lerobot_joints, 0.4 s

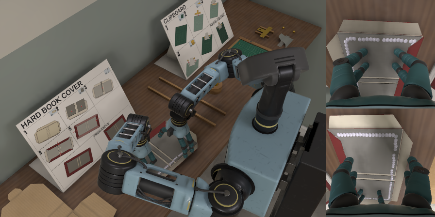R joints 64 40 -82 125 -116 95 97, 360 -96 42, 7 -2 -100, -97 25 -8, 112, tips 19 -66 131, 19 66 132, -19 66 131, -19 -66 131. L joints 98 17 -119 95 -84 63 61, 441 35 17, 0 0 -100, 97 -23 0, 55, tips 19 36 131, 19 -35 131, -19 -36 131, -19 35 131. Torso joints 710. Base. Camera -27 714 1205, 32 -59 -74, -88 -48 0
{"right_j1.pos": 63.8, "right_j2.pos": 39.7, "right_j3.pos": -81.7, "right_j4.pos": 124.6, "right_j5.pos": -115.8, "right_j6.pos": 94.5, "right_j7.pos": 96.8, "right_grip.pos": 100, "right_thumb_x.pos": 18.7, "right_thumb_y.pos": -66.3, "right_thumb_z.pos": 131.2, "right_index_x.pos": 18.6, "right_index_y.pos": 66.1, "right_index_z.pos": 131.5, "right_middle_x.pos": -18.6, "right_middle_y.pos": 65.7, "right_middle_z.pos": 131.2, "right_ring_x.pos": -18.6, "right_ring_y.pos": -66.0, "right_ring_z.pos": 130.9, "left_j1.pos": 97.8, "left_j2.pos": 16.8, "left_j3.pos": -118.5, "left_j4.pos": 94.6, "left_j5.pos": -84.0, "left_j6.pos": 63.4, "left_j7.pos": 61.2, "left_grip.pos": 49, "left_thumb_x.pos": 19.0, "left_thumb_y.pos": 35.6, "left_thumb_z.pos": 131.0, "left_index_x.pos": 18.6, "left_index_y.pos": -35.5, "left_index_z.pos": 131.2, "left_middle_x.pos": -18.6, "left_middle_y.pos": -35.5, "left_middle_z.pos": 131.0, "left_ring_x.pos": -18.6, "left_ring_y.pos": 35.5, "left_ring_z.pos": 130.9, "t1.pos": 710.3, "forward.pos": 0.0, "left.pos": 0.0, "turn_left.pos": 0.0}

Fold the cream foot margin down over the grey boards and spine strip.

{"right_j1.pos": 61.8, "right_j2.pos": 39.2, "right_j3.pos": -85.0, "right_j4.pos": 126.7, "right_j5.pos": -122.3, "right_j6.pos": 93.4, "right_j7.pos": 100.4, "right_grip.pos": 100, "right_thumb_x.pos": 18.7, "right_thumb_y.pos": -65.5, "right_thumb_z.pos": 131.3, "right_index_x.pos": 18.6, "right_index_y.pos": 66.0, "right_index_z.pos": 131.6, "right_middle_x.pos": -18.6, "right_middle_y.pos": 65.0, "right_middle_z.pos": 131.2, "right_ring_x.pos": -18.6, "right_ring_y.pos": -66.4, "right_ring_z.pos": 131.5, "left_j1.pos": 97.4, "left_j2.pos": 16.7, "left_j3.pos": -118.9, "left_j4.pos": 94.4, "left_j5.pos": -84.3, "left_j6.pos": 63.0, "left_j7.pos": 61.1, "left_grip.pos": 47, "left_thumb_x.pos": 18.0, "left_thumb_y.pos": 35.6, "left_thumb_z.pos": 131.0, "left_index_x.pos": 18.6, "left_index_y.pos": -33.5, "left_index_z.pos": 131.8, "left_middle_x.pos": -18.6, "left_middle_y.pos": -34.8, "left_middle_z.pos": 130.8, "left_ring_x.pos": -18.6, "left_ring_y.pos": 33.8, "left_ring_z.pos": 131.0, "t1.pos": 710.1, "forward.pos": 0.1, "left.pos": 0.0, "turn_left.pos": 0.0}
